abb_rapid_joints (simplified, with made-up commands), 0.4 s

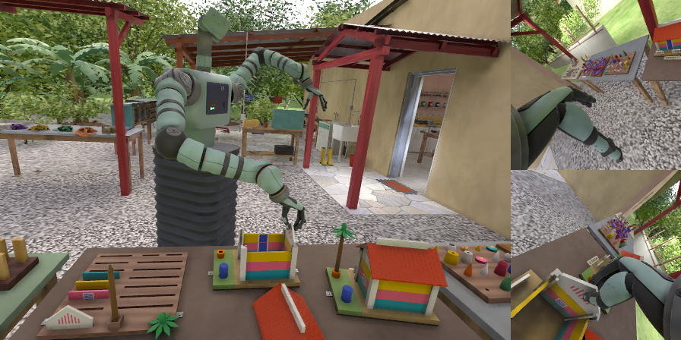R joints 34 52 -49 83 70 -44 13, 517 -269 876, 2 -1 -100, 86 51 1, 9, tips 13 28 105, 18 50 105, 4 51 105. L joints -12 135 11 115 117 -42 49, 435 354 1231, 0 0 -100, -100 0 0, 81, tips 13 10 103, 18 -89 104, 3 -90 105. Torso joints 367. Base. Camera 679 -1042 1280, -35 90 -27, 92 38 6
T_ROB_R: MoveAbsJ [34.0,51.7,-48.5,82.8,70.2,-44.1,12.7], v10, fine, tool0;
T_ROB_R: g_MoveTo 9.5;
T_ROB_R: Set_thumb [13.4,28.1,104.6];
T_ROB_R: Set_index [18.1,49.8,105.1];
T_ROB_R: Set_middle [3.8,50.5,105.3];
T_ROB_L: MoveAbsJ [-11.7,134.7,11.2,114.6,116.8,-42.3,49.3], v10, fine, tool0;
T_ROB_L: g_MoveTo 80.6;
T_ROB_L: Set_thumb [12.7,10.3,103.3];
T_ROB_L: Set_index [17.8,-89.0,104.3];
T_ROB_L: Set_middle [3.4,-89.5,105.2];
Set_torso [366.9];
Set_base [0.0,0.0,0.0];

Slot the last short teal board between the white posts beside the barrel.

T_ROB_R: MoveAbsJ [34.2,52.4,-48.3,84.1,70.5,-45.1,13.7], v20, fine, tool0;
T_ROB_R: g_MoveTo 18.3;
T_ROB_R: Set_thumb [12.4,23.8,104.6];
T_ROB_R: Set_index [18.1,54.7,105.0];
T_ROB_R: Set_middle [3.9,54.0,105.3];
T_ROB_L: MoveAbsJ [-11.6,134.6,11.2,114.6,116.8,-42.3,49.3], v10, fine, tool0;
